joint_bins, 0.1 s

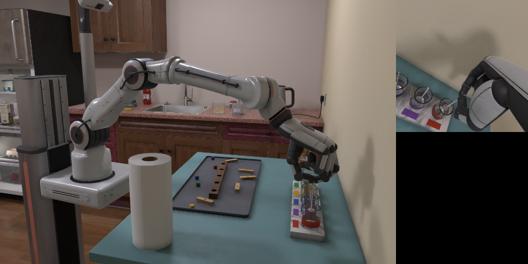R joints 8 44 57 1 45 -30, 891 -70 147, 8 0 -100, 100 6 8, 0, tips 24 56 153, 27 74 156, 9 64 89, -15 61 79, -31 59 72. Torso joints 484. Base. Camera 938 -971 486, -39 89 -22, 92 40 0

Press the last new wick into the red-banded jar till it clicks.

128 129 130 130 124 128 0 128 128 128 128 128 128 128 128 128 128 128 128 128 128 128 128 128 128 128
